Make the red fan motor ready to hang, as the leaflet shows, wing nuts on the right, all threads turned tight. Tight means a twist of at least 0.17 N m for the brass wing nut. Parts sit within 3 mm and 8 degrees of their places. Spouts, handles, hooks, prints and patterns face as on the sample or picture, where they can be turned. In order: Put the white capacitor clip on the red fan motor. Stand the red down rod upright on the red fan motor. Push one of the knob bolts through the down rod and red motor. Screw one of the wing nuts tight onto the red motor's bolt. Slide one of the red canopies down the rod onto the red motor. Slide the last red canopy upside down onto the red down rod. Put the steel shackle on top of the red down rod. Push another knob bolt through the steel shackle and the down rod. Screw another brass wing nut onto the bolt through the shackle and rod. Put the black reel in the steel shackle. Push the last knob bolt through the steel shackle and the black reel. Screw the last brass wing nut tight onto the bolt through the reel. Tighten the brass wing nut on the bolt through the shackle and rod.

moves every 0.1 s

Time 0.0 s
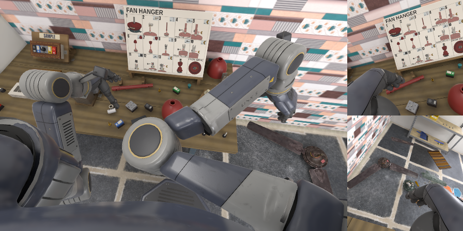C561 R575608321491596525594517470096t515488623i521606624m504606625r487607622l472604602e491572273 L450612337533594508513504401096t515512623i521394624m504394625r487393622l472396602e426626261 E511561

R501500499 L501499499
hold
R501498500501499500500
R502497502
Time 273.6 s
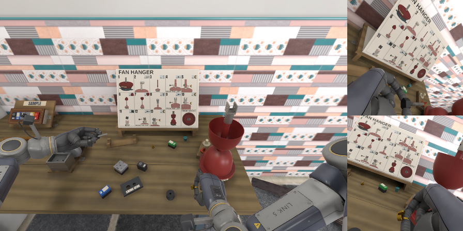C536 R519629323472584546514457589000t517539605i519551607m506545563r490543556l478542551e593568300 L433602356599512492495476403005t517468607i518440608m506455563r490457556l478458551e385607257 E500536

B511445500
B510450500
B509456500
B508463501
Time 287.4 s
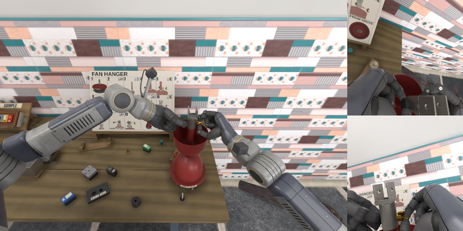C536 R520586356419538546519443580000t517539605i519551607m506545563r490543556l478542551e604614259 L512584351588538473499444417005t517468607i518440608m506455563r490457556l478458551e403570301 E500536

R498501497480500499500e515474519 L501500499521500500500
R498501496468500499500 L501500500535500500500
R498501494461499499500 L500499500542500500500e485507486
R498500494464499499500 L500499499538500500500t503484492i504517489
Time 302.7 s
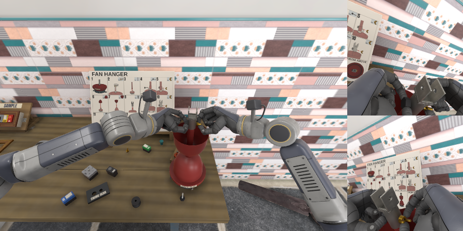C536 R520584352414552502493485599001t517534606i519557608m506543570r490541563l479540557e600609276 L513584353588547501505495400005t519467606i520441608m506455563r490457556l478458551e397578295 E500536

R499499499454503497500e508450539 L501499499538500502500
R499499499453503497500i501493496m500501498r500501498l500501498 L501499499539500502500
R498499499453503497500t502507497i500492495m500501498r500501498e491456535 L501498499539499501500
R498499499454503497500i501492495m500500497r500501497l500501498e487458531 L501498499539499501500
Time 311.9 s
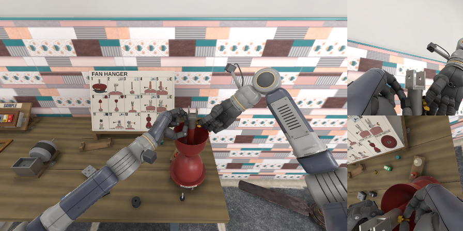C536 R520583350415534461504580560001t517535606i518557608m507545563r490543557l478541551e594588297 L513583354588531537501574433005t518468607i518441608m506455563r490457556l478458551e408617277 E500536

R502499499506499501500t500499500i500501500m500500501l500500501 L501500499495500499500t500486493
R509499500528498501500t500497500i500503500e514516481 L501500499477500499500i502516490
R514500500548496502500t500496502i499504500e519534465 L500501499460500499500
R512500499555496502500t500498500i499504500m500499503r500499502l500500502e510547458 L500501498454500499500
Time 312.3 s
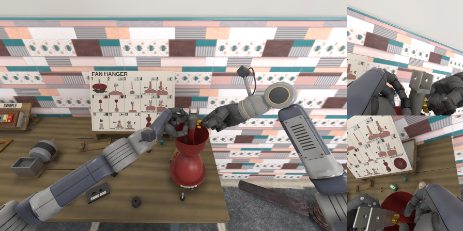C536 R524584352415548478500542591005t517532607i518560608m507545564r490543558l478541552e599596289 L513584353588542521502541409005t517468606i519441608m506455563r490457556l478458551e403605285 E500536

R506499499554496502500m500499505r500498503l501498503e496553457 L500501499454500499500
R502499499551496502500m500499507r500499503l500499502e485553457 L499500500457499499500e497449525
R500500499550497502500t501500500m500500506r500498504l501498503e478548457 L499500499459500499500e508472519
R499500499546497502500m499500505r500498504l501498503 L500500497462501499500
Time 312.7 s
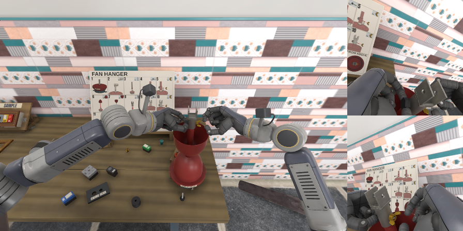C536 R525584353415551509495474596006t517532606i518562608m507543571r490541561l478540555e594618270 L513584353589545496503485401005t517467606i519441608m506455563r490457556l478458551e401584296 E500536

R497499499539498501500r500499505 L500499497467501499500
R496499500535498501500r500500502l500500502 L500499498471500499500
R496500500531497501500r500500502 L500499498474500499500e512490511
R497501499519499501500 L500499498484501499500
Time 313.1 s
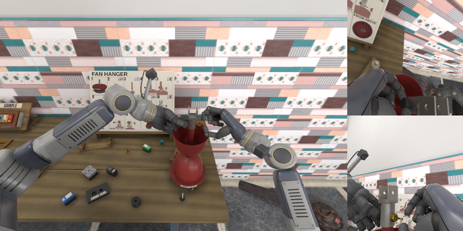C536 R524584354413537533493425566006t518532606i518562608m506543574r490540566l479539558e581630260 L513584351589537474502440420005t517467606i519441608m506455563r490457556l478458551e406578301 E500536

R499500499507500500500l500500501
L500499498500500500500
hold
hold
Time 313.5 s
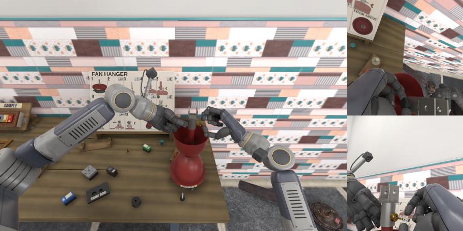C536 R523584354413536534493424564006t518532606i518562608m506543574r490540566l478539559e579631259 L513584351589536474502438421005t517467606i519441608m506455563r490457556l478458551e406578302 E500536

R491499497500498500500t500504500i501496500e503498502 L500499499500498500500t503487494i502515491
R484498494500497500500t500505500i501495500e503498504 L500499498500497500500t503488494i502514491
R489498495 Lt503489495i502513492
R496498497498500500500i500499500 L500499499503499500500
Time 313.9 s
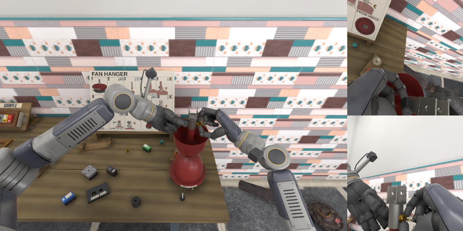C536 R519583353412536531491424564001t517535607i519559608m506543574r490540566l478539559e580630260 L513584351590537476504439421004t518467606i524441608m506455563r490457556l478458551e406577301 E500536

R498499499486501499500t500501499i500496498r500500499 L501500499512500501500t501490496
R499500499473501498500t501502498m500500498r500500498l501501498 L501499499522500501500t502491496
R499500499466502498500m500500497r500500497e518481524 L501499499529500502500e489507490
R499500500461503498500t502504498i501496499 L501499499533500502500
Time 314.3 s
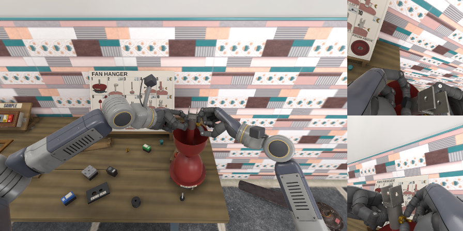C536 R519584352414548515492457590001t516534606i518558608m506543571r490540564l479539557e587625265 L512584352589545491506470405003t517467606i527442608m506455563r490457556l478458551e402580299 E500536

R499500500457503497500m500500498r500501498l500500498 L500499499536500502500t504491496
R499500501454504497500 L501499499538501502500i494512492
R499500501453504497500t502505498r500501498 L501499498540501502500e501541481
R499499500453503497500i500496498m500500498l500501499 L501498498540500502500
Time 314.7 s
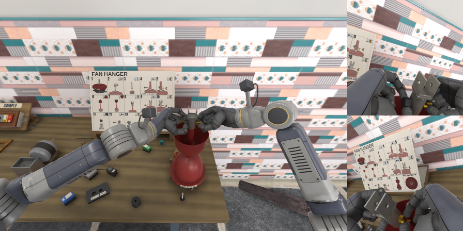C536 R519584352415552488496516599001t517534606i519557608m506543570r490541562l479539556e595608282 L512584353588545513505520402004t519467606i521440608m506455563r490457556l478458551e400592291 E500536

R499499499453503496500t502506497r499501498e503450537 L501498498540500502500t503492496i500512493
R498499499453503496500i501495497m500501498l500501499e498452532 L501499499540500502500
R499499499457503497500 L501499498536500502500
R498498498474501499500t502507498i501493496m500501498r500500498l500500498 L501499498521500501500
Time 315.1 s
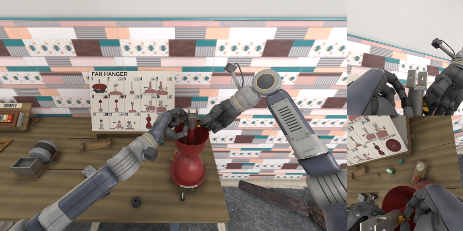C536 R519584351416535459503578563001t516535605i519558608m506544568r490542560l478541555e594589296 L512583354587532538503572431005t521467606i520441608m506455563r490457556l478458551e408615278 E500536

L501500498507500501500
Rt503508497i502491495m500500498r500501498
hold
Rt503509496i502490494m500500498r500501498l500501499
